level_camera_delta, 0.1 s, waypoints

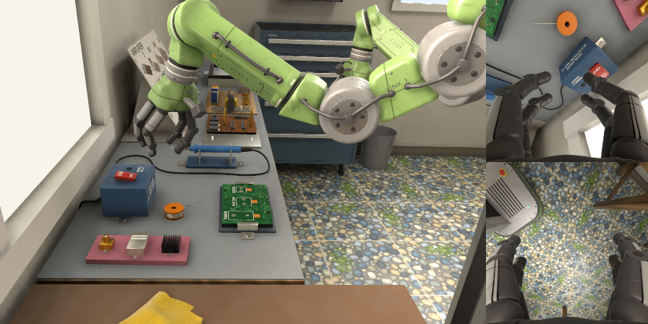R 330 357 1173, -10 99 1, -60 -7 80, 126, tips 18 -74 147, 18 74 147, -18 74 147, -18 -74 147. L -155 320 760, -29 95 10, -74 -16 -65, 44, tips 18 30 147, 18 -30 147, -18 -30 146, -18 30 147. Base. Camera 453, 2 42 91, 100 -4 0

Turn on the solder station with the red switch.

R501500500500500500500 L450500490519439501501t500500500i500499500m500499500r500501500 B500500500
